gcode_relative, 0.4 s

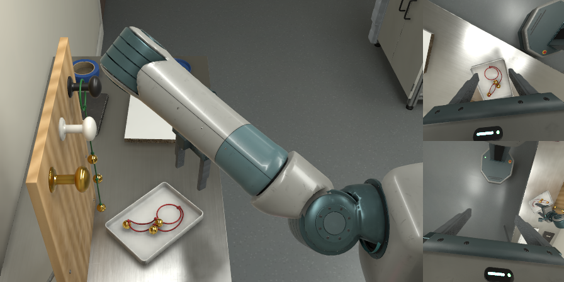R 443 9 627, 0 0 -100, 0 100 0, 128. L 488 449 156, -4 6 -100, -83 -56 0, 88. Camera -453 507 1221, 71 -8 -70, -7 -100 5

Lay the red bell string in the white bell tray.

T1 G91 G1 X-0.1 Y0.4 Z0.0
T2 G91 G1 X0.2 Y-0.7 Z0.3
